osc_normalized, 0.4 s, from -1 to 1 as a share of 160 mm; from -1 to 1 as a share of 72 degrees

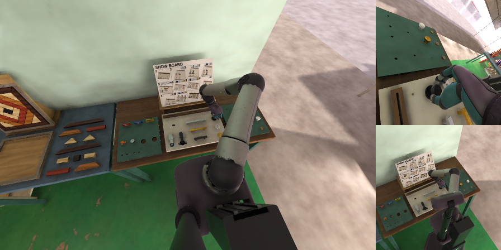R 505 -175 932, -2 2 -100, -74 -68 1, 25, tips 16 24 125, 24 63 125, 6 64 126, -11 43 56, -22 42 51. Base. Head -12 60. Camera 9 140 1752, 49 -10 -87, -20 -98 0

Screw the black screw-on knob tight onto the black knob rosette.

[-0.008, 0.009, 0.005, 0.005, -0.006, -0.632, 0.80, 0.000, 0.000, 0.000, 0.000, 0.000, 0.000, 0.000, 0.000, 0.000, 0.000, 0.000, 0.000, 0.000, 0.000, 0.000, 0.000, 0.000, 0.000, 0.000, 0.000]
